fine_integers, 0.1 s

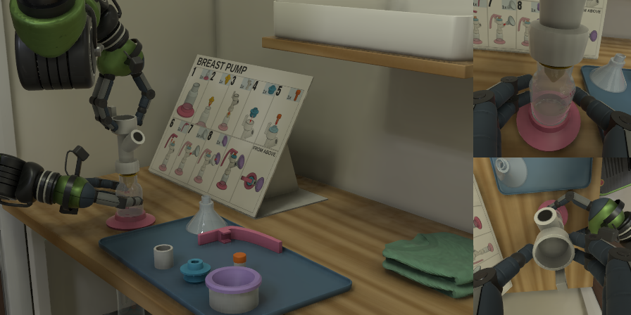R 545 131 1006, 0 0 -100, -96 28 0, 40, tips 0 -28 145, 12 28 146, -12 29 147. L 541 132 853, 92 -27 -29, -28 -96 -1, 43, tips 0 30 144, 12 -30 146, -12 -30 146. Base. Camera -460 -938 1334, 75 60 -27, 62 -79 -2
54482,13081,100550,18837,-25138,54,3989,0,-2830,14497,1152,2849,14643,-1151,2889,14656,54135,13181,85313,23745,-3519,17596,4328,0,3007,14425,1151,-3033,14638,-1152,-3031,14639,0,0,0

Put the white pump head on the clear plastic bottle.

54687,12865,100386,18825,-25124,-83,2526,0,-925,13895,1151,1338,14196,-1151,1281,14196,54026,13219,84456,23877,-3478,17404,2866,0,-523,12919,1151,32,13556,-1152,32,13565,0,2,-2
